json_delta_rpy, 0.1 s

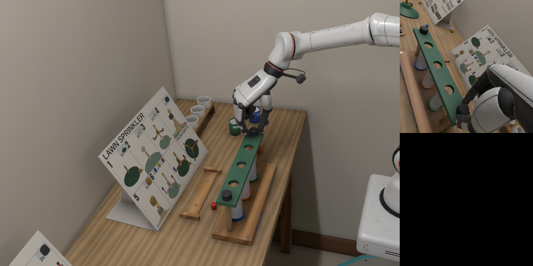R 559 -22 181, 0 0 -100, 77 64 0, 13, tips 22 42 177, 22 89 178, 10 64 99, -14 59 89, -31 58 80. Base. Camera 147 1163 1046, 38 -73 -57, -91 -40 -9

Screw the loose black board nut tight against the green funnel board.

{"arm": {"grip": 0.12, "thumb": {"thumb_x": -5.4, "thumb_y": 0.3, "thumb_z": -1.0}, "index": {"index_x": 5.8, "index_y": 0.0, "index_z": -0.8}}}
